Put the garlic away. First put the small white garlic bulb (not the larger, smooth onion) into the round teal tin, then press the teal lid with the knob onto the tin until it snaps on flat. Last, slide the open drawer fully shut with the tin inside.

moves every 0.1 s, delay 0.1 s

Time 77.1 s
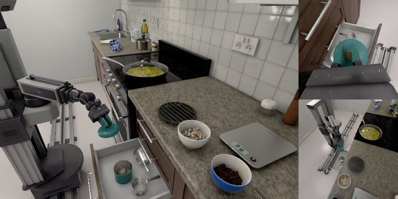C530 R449640428566553447437500422019e393613463

R500528500e500524500
R500528500e500524500
R500528500499500498500e500524500
R500528500e500524500
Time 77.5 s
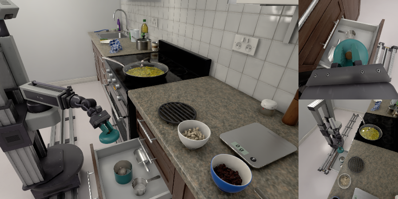C530 R449650428566553447437500422019e393623463

R500528500e500524500
R500527500e500524500
R500527500e500524500
R500528500e500524500
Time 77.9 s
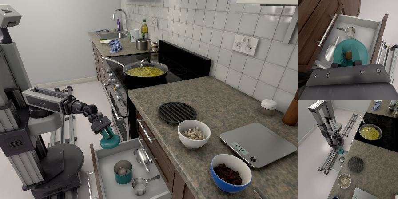C530 R449660428566553447437500422019e393633463

R500528500e500524500
R500527500e500524500
R500527500e500524500
R500527500e500524500
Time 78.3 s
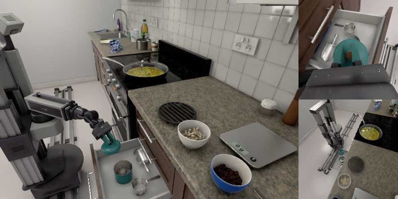C530 R449670428566553447437500422019e394643463

R500528500e500524500
R499526500e500524500
R499523500e499524501
R500519500e499522501
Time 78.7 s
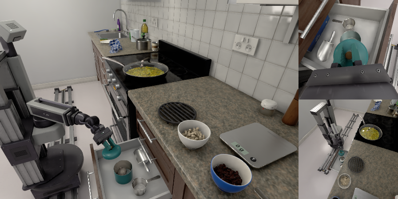C530 R449680427566553447437500422019e393653463

R500515500e500516501
R500510500e500510500
R500505500e500505500
hold
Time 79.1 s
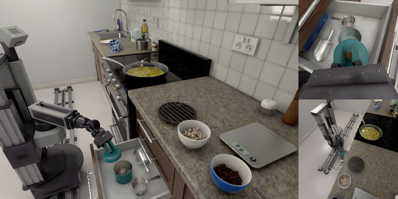C530 R449686427567552446437500422019e393660463

hold
R505501496
R511502491501500501500
R518504484502500502500
R523505480503500503500
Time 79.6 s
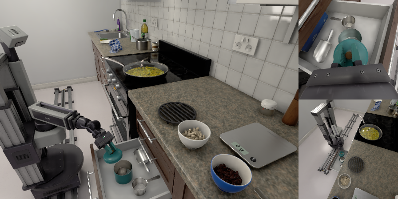C530 R451686426566552446437500422019e395661461

R527507477503500504500
R527508478503500505500
R523508481504500505500
R518507485504500504500
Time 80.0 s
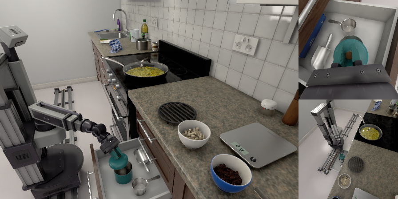C530 R461689417563558449437500422019e407661453

R513506489503500503500
R508504493502500502500
R504502497
hold
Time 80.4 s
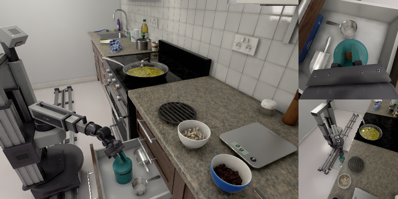C530 R467691413561563451437500422019e414661447

R500500500
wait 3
R500501500
R500502500
R500502500
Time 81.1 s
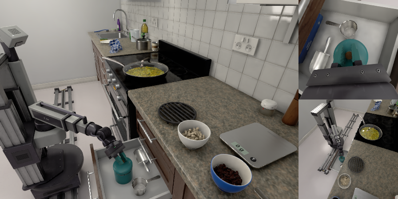C530 R467691412561563451437500422019e415661447

R500503500
R500504500
R500505500
R500505500
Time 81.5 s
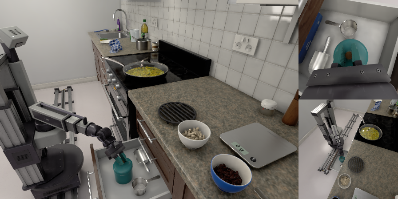C530 R467693412561563451437500422019e415662447

R500505500
R500505500
R500505500
R500505500
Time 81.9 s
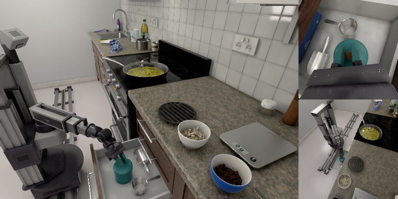C530 R467695412561563451437500422019e415664447

R500505500
R500505500
R500504500
R500503500
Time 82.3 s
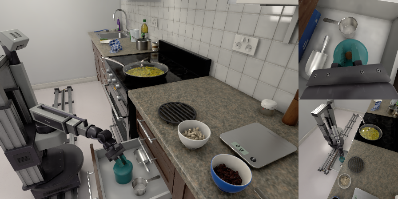C530 R467697412561563451437500422019e415666447

R500500500500500500500
hold
hold
hold
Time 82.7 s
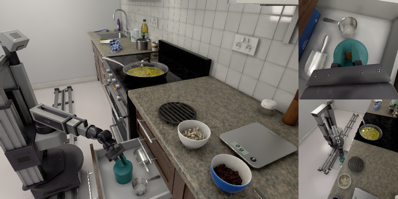C530 R467697412561562451437500422019e415666447

hold
hold
hold
R500500500500500500500
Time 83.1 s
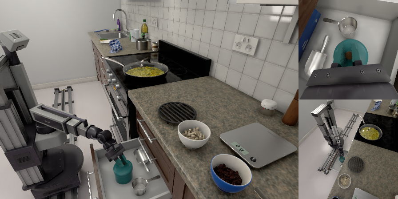C530 R467697412561562451437500422019e415666447

hold
hold
hold
R500500500500500500521
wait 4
R500500500
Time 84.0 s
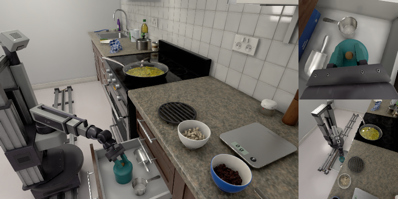C530 R467697412561562451437500422039e415666447

R498498502499500499500
R494492506496500495500
R488485509495501491500
R480482506498502485500
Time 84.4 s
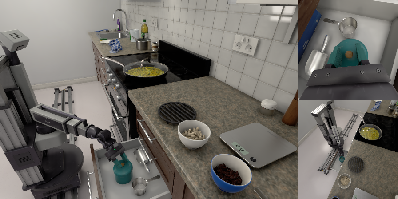C530 R466696413562560450437500422040e413666448

R477483501504502482495
R481488496512503481500
R487494493518504483492
R490497491522504484500
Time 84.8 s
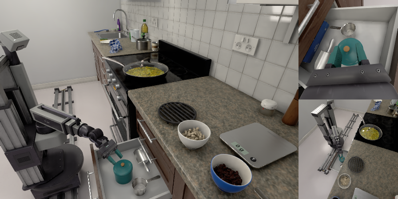C530 R458690414572548450436518425040e401666450

R489498492523503485496
R488499492524502487500
R487499492524502488497
R487500491525503489500
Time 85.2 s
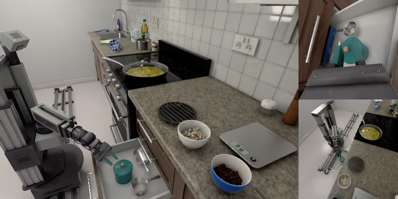C530 R454689411580546461440553439029e394666443

R486500491525503490496
R485500490526502491500
R483500489526500493495
R479501487526497495500
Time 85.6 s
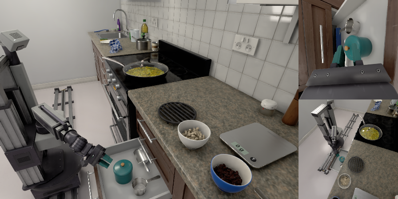C530 R448689407585546475448578465022e387666436

R474502484525493497492
R469504481524489501500
R466506480521486504500
R465508480517484507500
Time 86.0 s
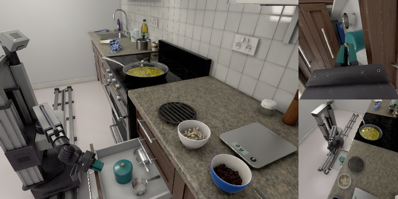C530 R438689401588547498453588490008e379666421

R469509482512485508492
R477508486507488507500
R486506491504492506500
R494504496
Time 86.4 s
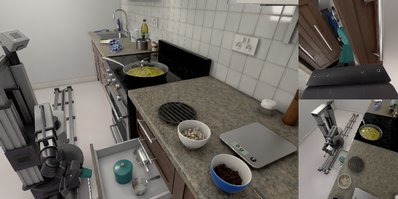C530 R426692394582552523447585496000e373666404

hold
R500501500500499501500
hold
hold
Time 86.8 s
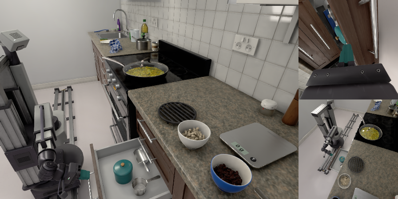C530 R424693393579554527445583496000e373666401

hold
R500504500e500504501
R500511500e499511501
R500520500e500518501
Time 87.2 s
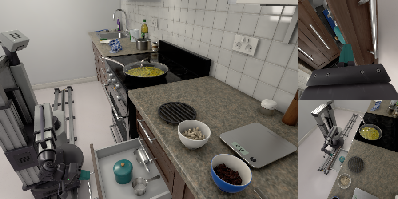C530 R424694393579554528444583496000e373667401

R500526500e500523501
R500528500e500525501
R500525500e500524501
R500518500500500499500e499520500
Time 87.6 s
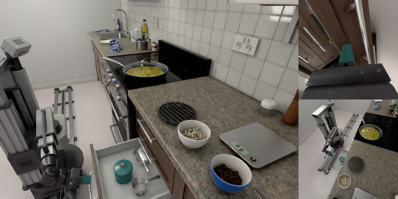C530 R424703393579555527444583495000e373675401

R500509500
hold
hold
hold
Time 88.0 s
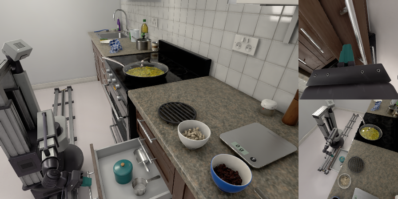C530 R424707393579554527445583495000e373680401

hold
R505500502
R510500504499499499500
R513500506
R513500506498499499500
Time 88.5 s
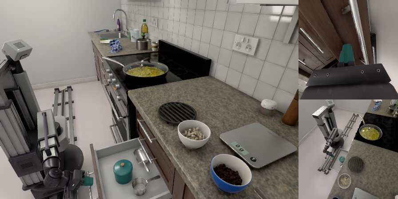C530 R427707394579554528445583494000e375680402

R515501507
R517501507498499499500
R522501509498498499500
R526500511497498499500
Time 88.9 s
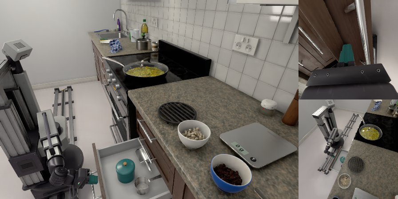C530 R433707397580554527446584492000e379681404

R532500514497498499500
R537500516496498499500
R542500518495497499500
R544500519495496499500
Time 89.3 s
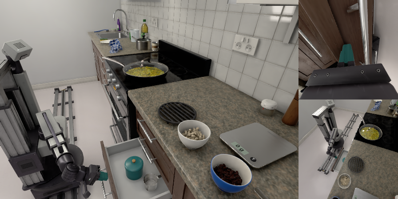C530 R446707403580554527447584486000e389681408

R546500520495496499500
R546499520495497498500
R545500519495497498500
R542500518496497498500
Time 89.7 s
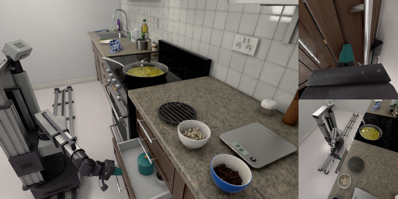C530 R464707411579555527450584477000e405680413

R528500512
R513500506499499499500
hold
hold
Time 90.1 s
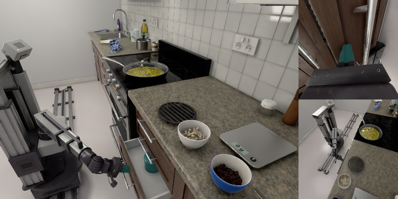C530 R472707414579555528452583473000e414680416

hold
R506500503
R508500504
R509500504
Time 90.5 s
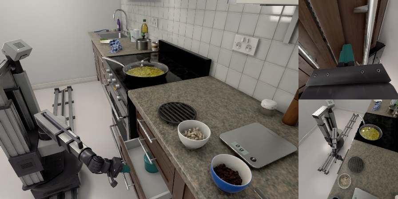C530 R472707414579555528452583473000e414680416

R509500504
R509500504
hold
R510500505
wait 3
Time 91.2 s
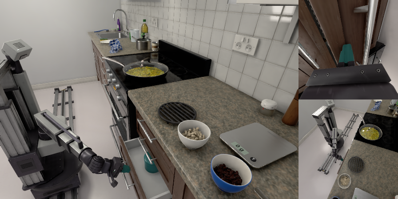C530 R472707414579555528452583473000e415680416

hold
hold
hold
hold
hold
R510500505
hold
hold
hold
hold
hold
R510500505
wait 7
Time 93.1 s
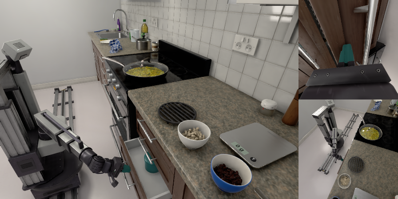C530 R473707414579555528452583473000e415680416

R510500505
hold
hold
hold
hold
hold
R510500505
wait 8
R510500505
hold
hold
hold
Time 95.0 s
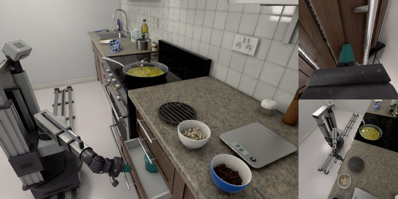C530 R474707414579555528452583473000e416680416

hold
hold
hold
R510500505
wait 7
R510500505
hold
hold
hold
hold
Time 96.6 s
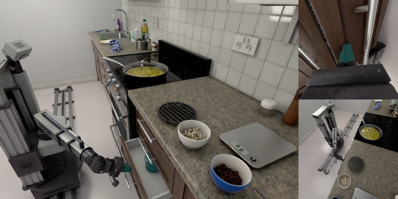C530 R474707415579555528452583473000e416680416

hold
R502500501
R504500502
R506500502
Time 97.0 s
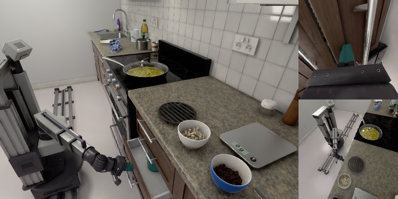C530 R477707416579555528452583473000e418680418

hold
R502500500
hold
hold
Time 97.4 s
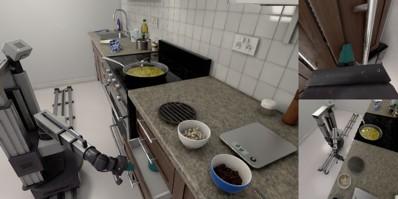C530 R478707417579555528452583473000e419680418

hold
hold
hold
hold
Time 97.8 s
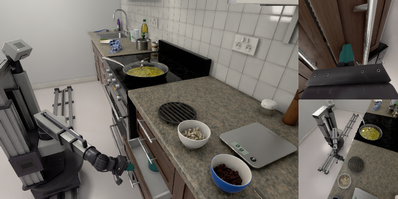C530 R478707417579555528452583473000e419680418

hold
hold
R508500502499499499500
R517500506497498499500
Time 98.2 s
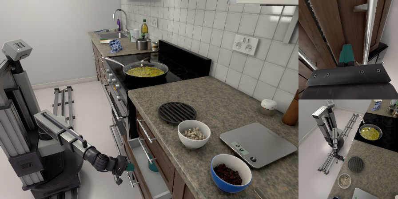C530 R478707417579555528452583473000e419680418

R525500510496498499500
R527500511497499499500
R529500512497498499500
R530500512497498499500
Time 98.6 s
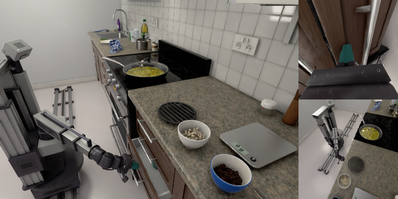C530 R486707420579555527454583469000e427680421

R529500512497498499500
R526500511498498499500
R521500509498498499500
R516500507
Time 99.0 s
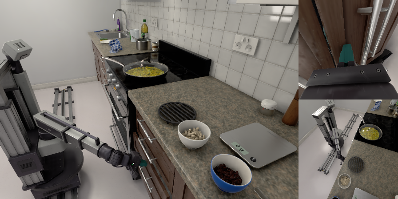C530 R497707425579555527455582464000e437680424

R511499505499499499500
R507499503
R504500502
hold
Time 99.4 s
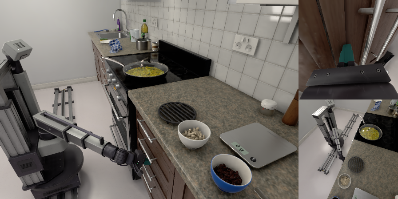C530 R502707427579555528457582462000e442680426

hold
R497500499
R490500496501501500530
R477500490502502501500
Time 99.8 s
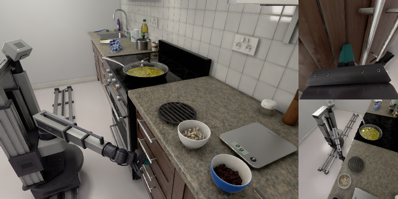C530 R502707427579555527457582462000e441680426

R467500486503502501540
R462500484504502501540
R462500483504502501540
R467500485504502501540
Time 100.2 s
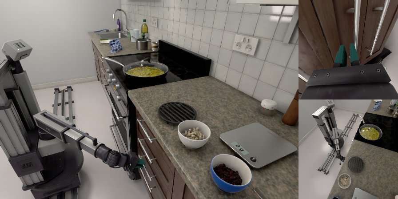C530 R491707422579554527455583467017e431680422

R474501489503502501540
R485501494501501501535
hold
hold
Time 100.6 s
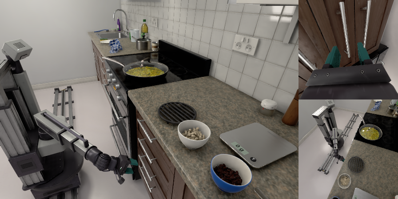C530 R480707418579554527453583471053e421680419

hold
hold
hold
hold
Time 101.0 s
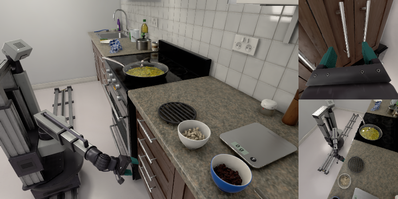C530 R480707418579554527453583471070e421680419

hold
hold
hold
hold
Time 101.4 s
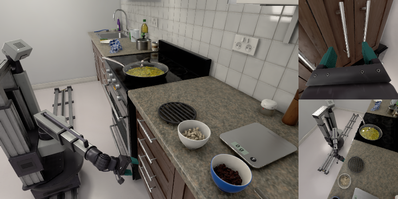C530 R480707418579555527453583471070e421680419

hold
hold
hold
hold
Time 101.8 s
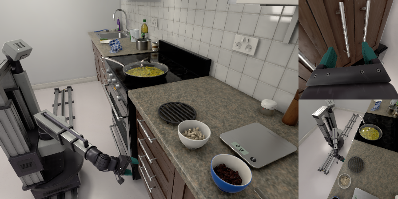C530 R480707418579555527453583471070e421680419

done
